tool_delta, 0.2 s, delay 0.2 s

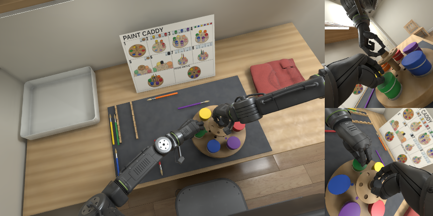R 168 760 256, 16 96 -21, -58 27 77, 20, tips 13 22 104, 22 53 105, 4 56 105, -9 36 47, -18 35 43. L 85 810 246, 47 82 33, -67 57 -47, 4, tips 13 -32 103, 20 -48 105, 5 -48 105, -8 -34 55, -18 -33 50. Base. Camera 894, -8 91 40, 100 9 0

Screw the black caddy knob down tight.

R499501499500530612485t501531486i496485494m500481491r500500500l500500500 L500504505499500500523t498523504i500500500m500500500r500500500l500500500 B500500500
